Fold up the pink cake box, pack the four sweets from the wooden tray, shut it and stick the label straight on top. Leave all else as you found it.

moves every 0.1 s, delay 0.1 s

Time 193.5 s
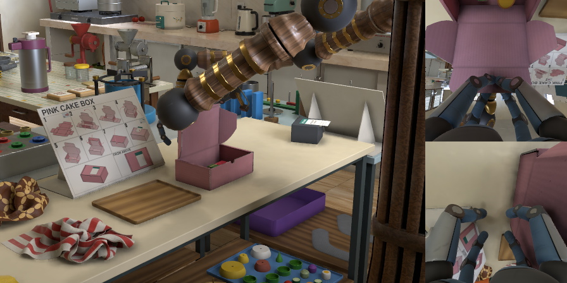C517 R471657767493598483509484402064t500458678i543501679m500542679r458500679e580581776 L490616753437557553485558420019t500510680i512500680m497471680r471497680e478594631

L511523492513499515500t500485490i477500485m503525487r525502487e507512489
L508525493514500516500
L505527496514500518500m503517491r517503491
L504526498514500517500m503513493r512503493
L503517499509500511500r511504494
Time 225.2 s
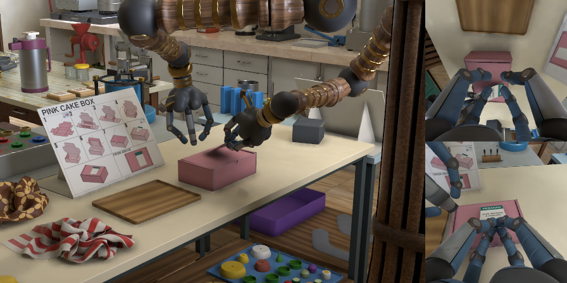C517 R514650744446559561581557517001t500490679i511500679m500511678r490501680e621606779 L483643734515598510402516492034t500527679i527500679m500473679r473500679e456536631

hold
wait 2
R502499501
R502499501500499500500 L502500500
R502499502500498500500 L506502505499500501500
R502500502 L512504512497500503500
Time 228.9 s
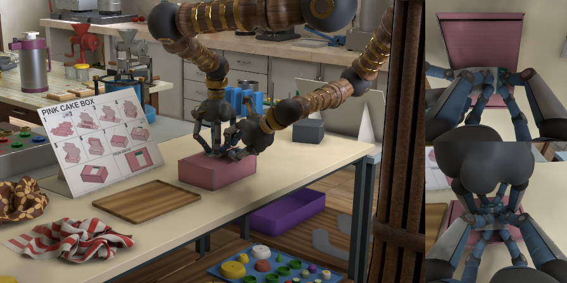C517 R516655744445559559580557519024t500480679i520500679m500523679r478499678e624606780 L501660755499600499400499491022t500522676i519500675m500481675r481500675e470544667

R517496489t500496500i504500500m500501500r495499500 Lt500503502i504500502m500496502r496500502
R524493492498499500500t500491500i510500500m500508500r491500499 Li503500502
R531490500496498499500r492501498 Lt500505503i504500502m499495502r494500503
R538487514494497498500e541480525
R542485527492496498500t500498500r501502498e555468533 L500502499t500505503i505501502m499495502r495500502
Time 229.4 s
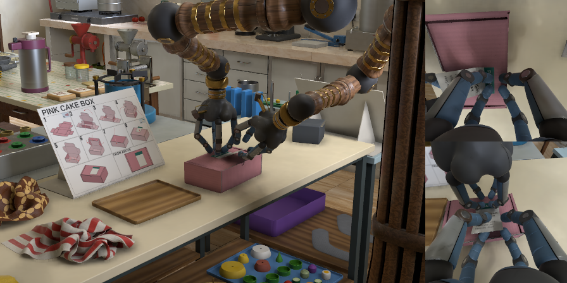C517 R528652743444561556580557518037t500471679i528500679m500528679r465498679e629604783 L502660755500600499400500492025t500522676i522499677m501478677r478500676e470544667

R539485536491496497500r503502499e559458535 L503495496m499496502
R533487541491496496500r503501500e559451532 L506487493
R526488546490496495500r503501500e557444528 L512488488t500502501i502501501m500498501r497500501
R522488549490496495500r503501500e553440523 L518494483
R521488550490496495500r503501500e548437518 L517499483
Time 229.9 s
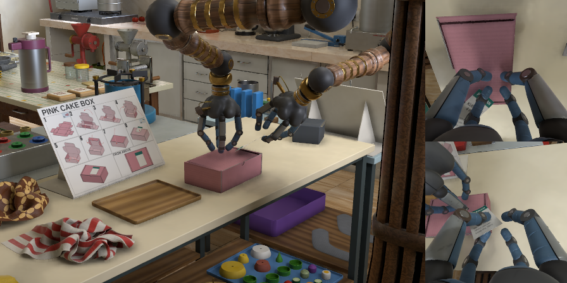C517 R546645765445573540583555514040t500470679i530500679m500530679r468500678e661580800 L506656751500600499400500492034t500527679i526500679m500473679r474500678e469541666

R520488549490497495500e540435514 L514502486i501500500
R516490540492497496500r502500501e526444509 L509505491
R510493529494498497500r502499501e516459506 L504508496
R505496514e506479503 L501509498
R501498504e502493502 L500508498
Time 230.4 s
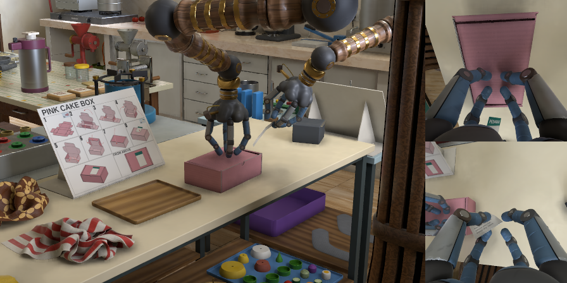C517 R555641786449582526586550511040t500470679i530500679m500530679r471500679e681549807 L512660747500600499400500492034t500527679i527500679m500473679r473500678e468542664

R500499499e498500501
Rr500499500e498500501 L501504498
Rr499500500 Lt500502501
Lr499501501
hold
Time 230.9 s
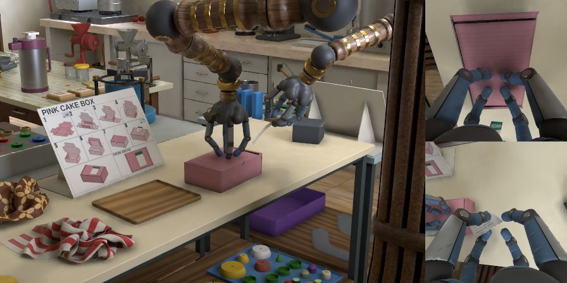C517 R555641786449582526586550511040t500470679i530500679m500530679r471500679e681549807 L512660747499600500400499491033t500526678i527500679m500473679r473499678e468542665

Rr499500500 Lt500503501
Lr499501501
hold
R499499498
Lr499501502
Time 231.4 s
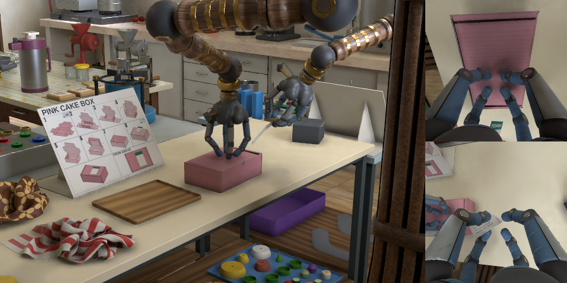C517 R555641786449582526586550511040t500470679i530500679m500530679r470500679e681549807 L512660747499600500400499491034t500527678i527500679m500473679r473500678e468542665

R499499498 Lt500503502
Lr498501502
hold
hold
Lr497500502
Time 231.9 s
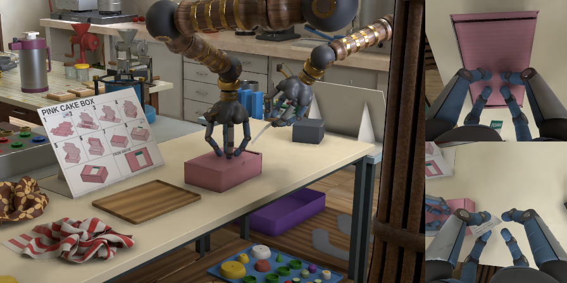C517 R555641786449582526586550511040t500470679i530500679m500530679r470500679e680549807 L512660747499600500400499491034t500527679i527500679m500473679r474500679e468542664

hold
Lr496500502
hold
R500496499 L500500497
R500484499r500500501e500488503 L499486497e498492498
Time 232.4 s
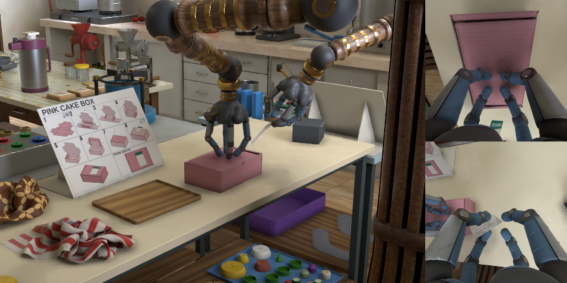C517 R555641786449582526586550511040t500470679i530500679m500530679r470500679e680549807 L512660747499600500400499492035t500527679i527500679m500473679r474500679e468542664

R499473497t500504500i497500500m500496500e497482504 L492473496501501498500t500497500i497500500m500503500r501500500e493484490
R495474490502502499500t500505500i495500500m500494500r499500500e487492506 L473471492504502494500t500494497i494500497m500506497r508500496e484487469
R489483482504505499500t500505500i495500500r500500499 L456478487505502490500t500488494i486500493m500514493r518500491e479498452
R480495474506508499500t500501499i498500499m500498498r504500498 L445483484506502488500t500498499i498500499m500502499r503500498e480506445
R476503469508511499500t500504497i494500496m500494496r510500496 L445485485507502488500t500496499i495500498m500505498r506500498e485511449
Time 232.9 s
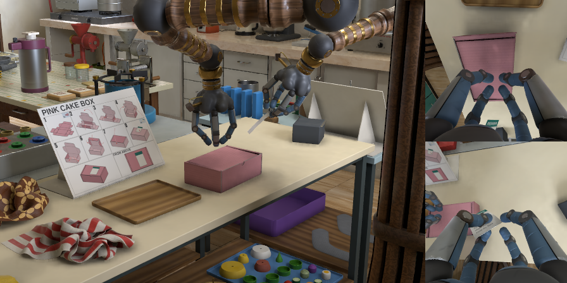C517 R552630781451581532587549508030t500475679i526500679m500525679r470500679e675546809 L498648743510599505401510495019t500520676i519500675m500482675r482500675e462537651

R475506467509512499500t500507496i489500494m500489494r515500494 L456489488506502490500t500493497i491500496m500509496r509500496e491511462
R476506467510512499500t500509495i487500493m500486493r516500493 L471492492504501493500t500490495i487500493m500513493r513500493
R477507468510512499500i490500495 L487495496t500504502i506500503m500494503r495500503
R477507467509512499500t500505498i493500497m500493497r507500497 L497498498t500509505i512500507m500488507r487499507
R477507466509512498500i496500499
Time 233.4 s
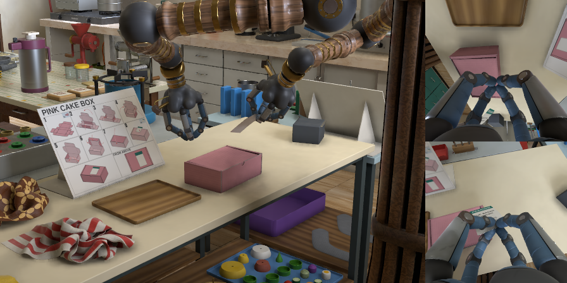C517 R537634763463575555588547495007t500485673i513500672m500512672r487499672e629572804 L481643739523597512403523498019t500520677i518500676m500482676r483500676e457540632

R478506468509511498500t500501500i498500499m500497499r503501499e426525468 Lt500504502
R482506473508509499500t500501501i498500500m500498500r502501500e426489479 Lr498500501
R486504480506507500500t500498502i502501502m500502502r498501502e428458488
R488502485504506500500t500496503i505501503m500505503r496501503e436453487
R490502485503506499500i505500503m500505503r495500503e444461481
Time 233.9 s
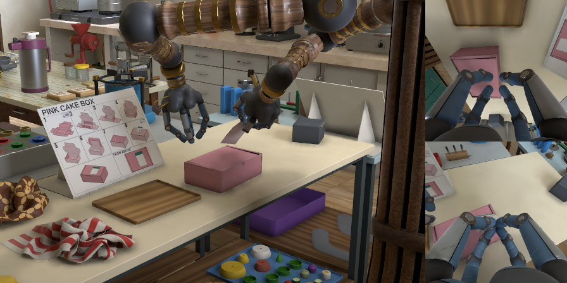C517 R528636752473567569587547488008t500485675i513500673m500512674r487500673e596569794 L481643739523597512403523498028t500524679i523500679m500476679r476500679e457540632

R488502482504507498500t500492503i510500505m500511505r490500505e443466471
R484503478506508499500m500511505r492500504e441470461
R485503479505507499500m500511504e452478462
R492501488502504499500t500499501i502500501e477489480
hold
